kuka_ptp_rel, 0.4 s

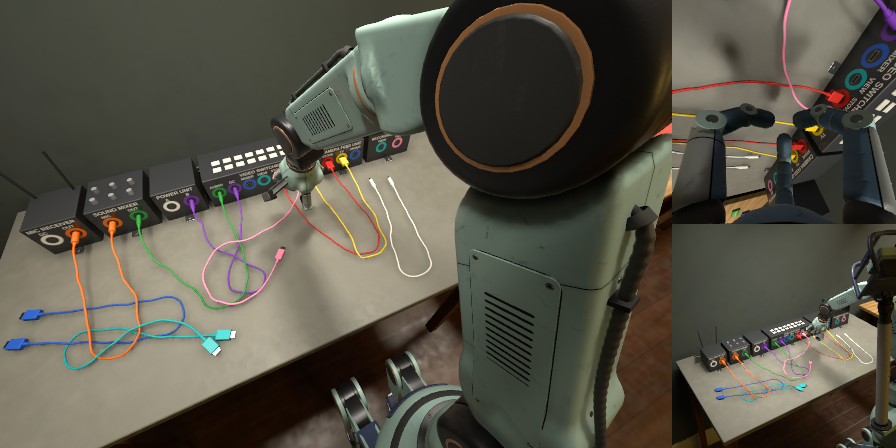R joints -10 11 107 -14 31 26, 518 66 106, 37 -3 -93, 92 -11 37, 23, tips 0 -20 133, 17 10 133, -17 10 133. Torso joints 166. Base. Camera 49 180 589, 56 -25 -79, -41 -91 0

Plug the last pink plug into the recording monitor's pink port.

PTP_REL {A1 -9.82, A2 -7.80, A3 9.99, A4 -10.03, A5 6.78, A6 31.34}
GRIP(22.7)
